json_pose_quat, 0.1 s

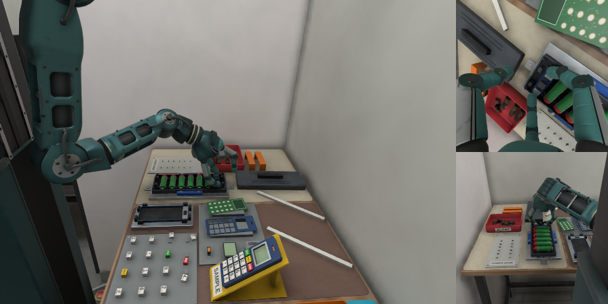R 396 129 43, 43 8 -90, -90 10 -43, 60, tips 0 -43 152, 31 18 155, -31 18 155. Base. Camera 280 -575 496, 17 87 -46, 99 -16 5
{"arm": {"position": [0.396, 0.129, 0.043], "rotation": [0.192, -0.662, 0.715, -0.120], "gripper": 0.060, "thumb": [0.000, -0.043, 0.152], "index": [0.031, 0.018, 0.155], "middle": [-0.031, 0.018, 0.155]}, "base": [0.000, 0.000, 0.000]}

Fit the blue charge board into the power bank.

{"arm": {"position": [0.396, 0.127, 0.042], "rotation": [0.193, -0.661, 0.715, -0.120], "gripper": 0.045, "index": [0.022, 0.013, 0.152], "middle": [-0.022, 0.012, 0.152]}}
